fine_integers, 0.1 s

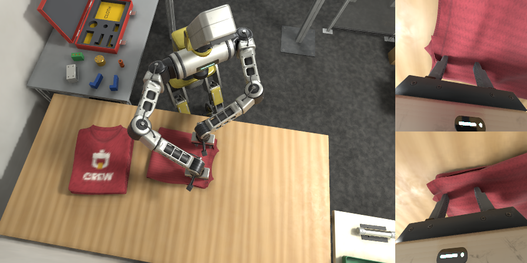R 511 -246 802, 3 4 -100, -59 -81 -5, 60. L 375 -147 802, 3 4 -100, -58 -81 -5, 61. Base. Camera 745 -376 2104, -33 17 -93, 44 90 1
51142,-24602,80243,-29416,9521,-312,6042,37469,-14690,80218,-29496,9484,-244,6050,0,0,0

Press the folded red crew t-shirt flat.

51463,-24198,79998,-29412,9528,-243,6822,37793,-14204,79918,-29419,9597,-270,6840,1,0,3
